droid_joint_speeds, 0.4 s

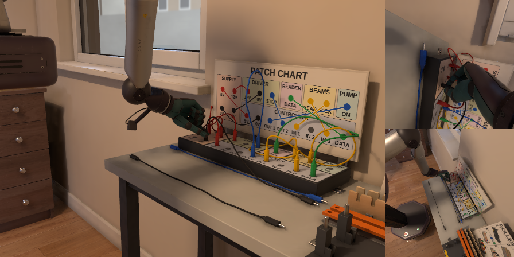R joints -3 74 14 101 27 -63 -84, 602 41 58, 47 -67 -58, 82 58 -1, 0, tips 15 39 123, 16 58 126, 6 45 63, -10 43 56, -22 42 51. Torso joints 777. Base. Camera -98 -701 332, 64 73 -25, 75 -66 1

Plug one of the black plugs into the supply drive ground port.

[-0.01, -0.06, 0.01, 0.01, 0.04, 0.04, -0.03, 0.98, -0.016, -0.085, 0.038, -0.022, 0.095, 0.047, 0.000, 0.000, 0.000, 0.000, 0.000, 0.000, 0.000, 0.000, 0.000, 0.000, 0.000, 0.000, 0.000]
